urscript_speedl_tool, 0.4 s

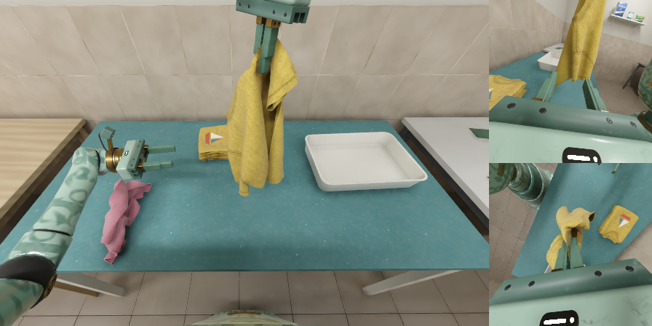R 33 149 375, -10 99 -9, -71 -1 71, 3. L -213 396 373, 99 2 12, 12 0 -99, 50. Base. Head 0 49. Camera 644, 0 75 66, 100 0 0

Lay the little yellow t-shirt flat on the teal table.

speedl(in_tool([0.000, 0.000, 0.000, 0.00, 0.00, 0.00]), a=5) # right
rq_move(255) # right
speedl(in_tool([0.009, 0.007, 0.111, -0.28, 0.29, -0.04]), a=5) # left
rq_move(130) # left
set_base([0.000, 0.000, 0.000])
set_head([0.00, 0.00])
